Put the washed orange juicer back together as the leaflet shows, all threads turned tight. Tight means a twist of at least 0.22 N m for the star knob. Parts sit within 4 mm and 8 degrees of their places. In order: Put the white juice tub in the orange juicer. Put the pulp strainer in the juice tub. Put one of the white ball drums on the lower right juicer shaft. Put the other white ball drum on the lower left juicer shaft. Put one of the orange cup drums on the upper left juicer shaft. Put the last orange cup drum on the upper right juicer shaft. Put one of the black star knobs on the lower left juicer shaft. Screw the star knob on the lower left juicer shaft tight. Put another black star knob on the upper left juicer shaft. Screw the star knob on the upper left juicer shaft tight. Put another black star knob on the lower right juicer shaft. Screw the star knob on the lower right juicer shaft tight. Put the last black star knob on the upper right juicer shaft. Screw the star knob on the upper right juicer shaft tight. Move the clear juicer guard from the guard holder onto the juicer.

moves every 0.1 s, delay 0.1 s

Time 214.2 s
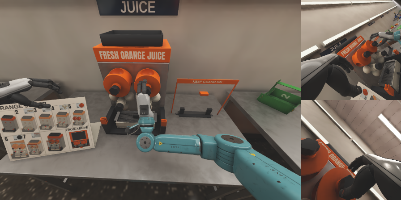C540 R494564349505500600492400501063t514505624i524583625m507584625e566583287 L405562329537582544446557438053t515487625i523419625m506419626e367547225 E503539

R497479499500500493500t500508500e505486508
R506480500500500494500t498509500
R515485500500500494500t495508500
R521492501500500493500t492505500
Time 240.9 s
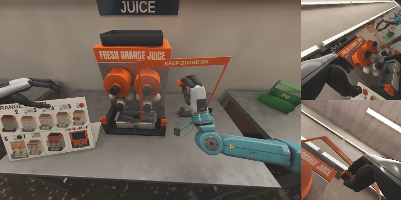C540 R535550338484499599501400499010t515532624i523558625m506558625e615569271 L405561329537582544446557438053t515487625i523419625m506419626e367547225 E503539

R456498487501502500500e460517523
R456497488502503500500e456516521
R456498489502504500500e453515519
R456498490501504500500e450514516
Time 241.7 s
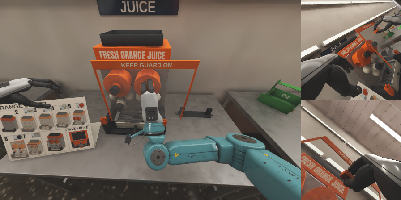C540 R497549330495497600501400497010t515532624i523558625m506558625e576582286 L405561329537582543446557438053t515487625i523419625m506419626e367547225 E503539

R461503501500506500500e453502499
R470505505500505500500e463500498
R480506508
R488506510500501499500
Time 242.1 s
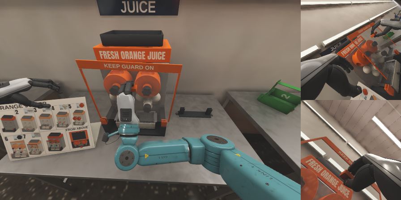C540 R482551331504496600500400496010t515532624i523558625m506558625e555584286 L405562329537582543446557438053t515487625i523419625m506419626e367547225 E503539

R494505512t501524491
R495506512
R495506512
R496505511
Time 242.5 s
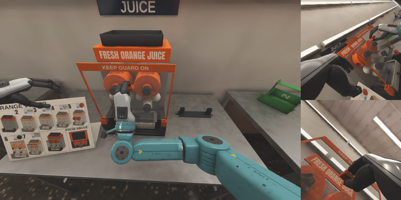C540 R479554336505496600499400496010t515532624i523558625m506558625e551583286 L405561329537582544446557438053t515487625i523419625m506419626e367547225 E503539

R498503507
R499501503
hold
hold
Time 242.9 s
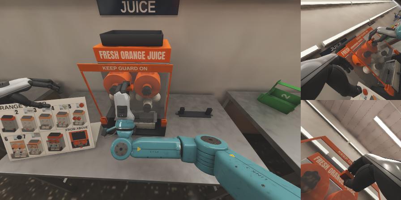C540 R478556339505496600500400497010t515532624i523558625m506558625e550583286 L405561329537582544446557438053t515487625i523419625m506419626e367547225 E503539

R500503499501500501500
R500507500
R499510500
R499510499
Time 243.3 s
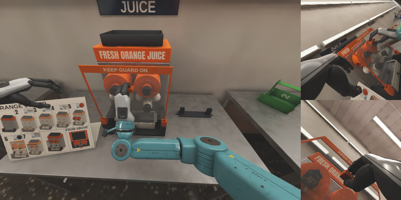C540 R478558339505496600500400496010t515532624i523558625m506558625e549584285 L405561329537582544446557438053t515487625i523419625m506419626e367547225 E503539

R500509499
R500508500
R500505500
R500502500
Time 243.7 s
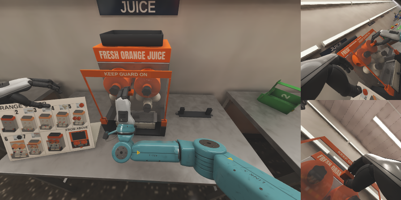C540 R478562339505496600500400496010t515532624i523558625m506558625e549586284 L405561329537582544446557438053t515487625i523419625m506419626e367547225 E503539

R500500499
hold
hold
hold
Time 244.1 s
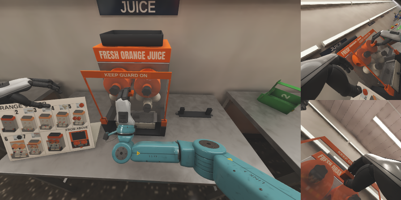C540 R478563339505496600500400496010t515532624i523558625m506558625e549586283 L405561329537582544446557438053t515487625i523419625m506419626e367547225 E503539

R500506500
R500513500e498502498
R500516500
R500515500t502518494i499493497m500492496
